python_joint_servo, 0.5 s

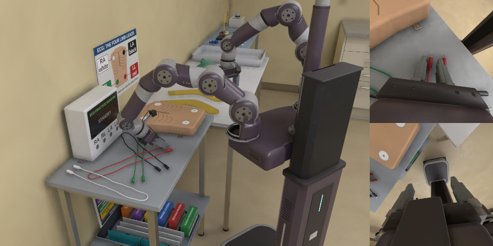R joints -38 14 7 107 0 52 38, 349 34 198, 0 0 -100, 0 -100 0, 94. L joints 48 50 20 76 -153 -73 -160, 360 374 25, -6 -71 -71, -100 9 -1, 26. Torso joints 697. Base. Camera -763 977 805, 74 -48 -47, -54 -84 -1
right.servo_j([-0.656, 0.246, 0.116, 1.866, 0.000, 0.914, 0.656])
right.gripper.move(0.094)
left.servo_j([0.831, 0.881, 0.346, 1.333, -2.672, -1.281, -2.792])
left.gripper.move(0.026)
torso.move(0.697)
base.move(0.000, 0.000, 0.000)

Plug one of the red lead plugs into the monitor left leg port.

right.servo_j([-0.657, 0.249, 0.115, 1.863, 0.000, 0.916, 0.657])
left.servo_j([0.829, 0.903, 0.350, 1.319, -2.668, -1.268, -2.797])
